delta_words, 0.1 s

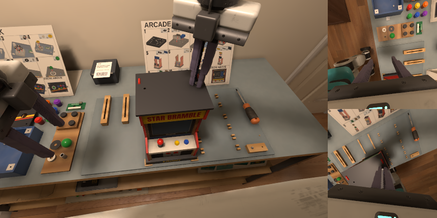R 82 251 270, 0 100 0, 88 0 -47, 8. L -264 319 152, 0 100 0, -10 0 99, 70. Base. Head -8 54. Camera 547, 0 81 59, 100 0 0

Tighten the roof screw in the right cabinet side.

R cw 28 close 8 L right 0 B500500500
